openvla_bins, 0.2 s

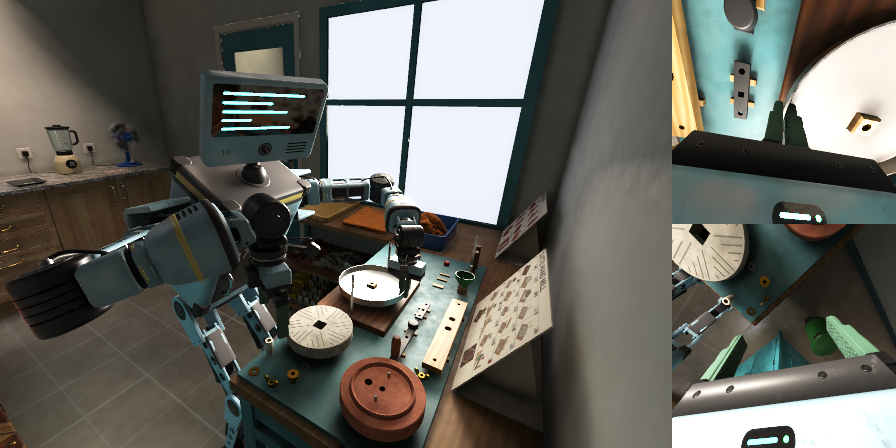R -127 180 615, -1 94 35, 49 31 -82, 110. L 228 232 1025, -1 93 36, -84 -20 50, 5. Base. Camera 651, 1 -94 -35

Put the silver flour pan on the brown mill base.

128 128 128 128 128 128 255 128 136 131 128 128 128 0 128 128 128
